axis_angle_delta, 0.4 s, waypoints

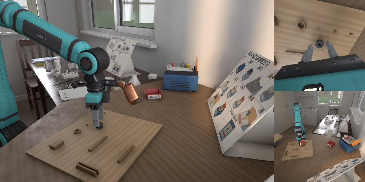R 598 -95 43, 0 0 -100, -12 99 0, 45. Base. Camera 884 -707 414, -21 91 -36, 98 22 0

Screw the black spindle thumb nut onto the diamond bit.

position: 0.0 -0.1 -1.6; rotation: -0.48 -0.87 -0.15 0.1
base: 0.0 0.0 0.0
